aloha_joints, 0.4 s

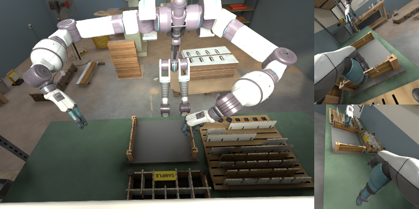R joints 98 86 -82 92 117 -60 -51, 624 -576 186, 0 0 -100, 66 75 0, 119, tips 21 -14 152, 30 130 154, 6 130 155. L joints 88 41 -79 99 100 -55 -41, 666 22 82, -1 -8 -100, -3 100 -8, 8, tips 21 -43 153, 29 -70 155, 6 -72 154. Torso joints 497. Base. Camera 1139 -123 772, -70 -4 -71, 1 100 -6
[1.544, 0.724, -1.381, 1.721, 1.740, -0.953, -0.715, 0.07, 0.021, -0.043, 0.153, 0.029, -0.070, 0.155, 0.006, -0.072, 0.154, 1.711, 1.500, -1.431, 1.607, 2.039, -1.041, -0.896, 1.00, 0.021, -0.014, 0.152, 0.030, 0.130, 0.154, 0.006, 0.130, 0.155, 0.497, 0.000, 0.000, 0.000]

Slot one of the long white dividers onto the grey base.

[1.549, 0.725, -1.378, 1.725, 1.742, -0.959, -0.709, 0.12, 0.021, -0.040, 0.153, 0.029, -0.075, 0.155, 0.006, -0.075, 0.155, 1.711, 1.501, -1.431, 1.607, 2.039, -1.041, -0.896, 1.00, 0.021, -0.014, 0.152, 0.030, 0.130, 0.154, 0.006, 0.130, 0.155, 0.497, 0.000, 0.000, 0.000]
